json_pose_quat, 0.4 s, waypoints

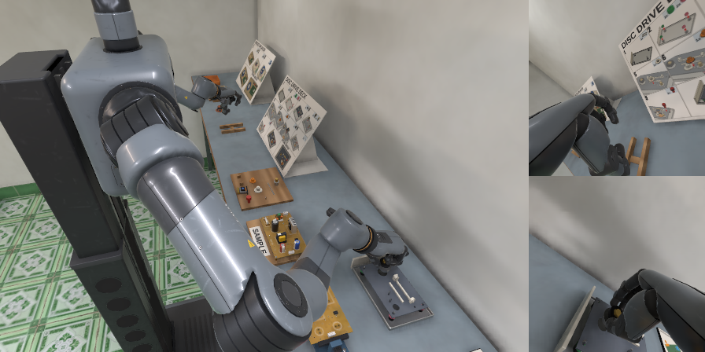R 574 -258 76, 24 -3 -97, 97 -10 24, 19, tips 17 29 123, 25 64 124, 6 65 125, -14 43 56. L 360 619 150, 20 28 -94, -74 -59 -33, 20, tips 17 -21 108, 26 -71 109, 6 -44 74, -13 -40 66. Base. Camera 132 -642 714, 23 77 -60, 96 -29 0
{"right": {"position": [0.574, -0.258, 0.076], "rotation": [0.090, 0.737, 0.665, 0.079], "gripper": 0.019, "thumb": [0.017, 0.029, 0.123], "index": [0.025, 0.064, 0.124], "middle": [0.006, 0.065, 0.125], "ring": [-0.014, 0.043, 0.056]}, "left": {"position": [0.360, 0.619, 0.150], "rotation": [0.171, -0.892, 0.418, -0.030], "gripper": 0.020, "thumb": [0.017, -0.021, 0.108], "index": [0.026, -0.071, 0.109], "middle": [0.006, -0.044, 0.074], "ring": [-0.013, -0.040, 0.066]}, "base": [0.000, 0.000, 0.000]}

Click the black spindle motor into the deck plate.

{"right": {"position": [0.571, -0.259, 0.072], "rotation": [0.091, 0.738, 0.664, 0.079], "gripper": 0.005, "thumb": [0.018, 0.047, 0.118], "index": [0.024, 0.056, 0.122], "middle": [0.006, 0.053, 0.120], "ring": [-0.013, 0.041, 0.058]}, "left": {"position": [0.359, 0.620, 0.150], "rotation": [0.166, -0.890, 0.423, -0.034], "thumb": [0.017, -0.022, 0.108], "middle": [0.006, -0.045, 0.074], "ring": [-0.013, -0.041, 0.066]}, "base": [0.000, 0.000, -0.001]}
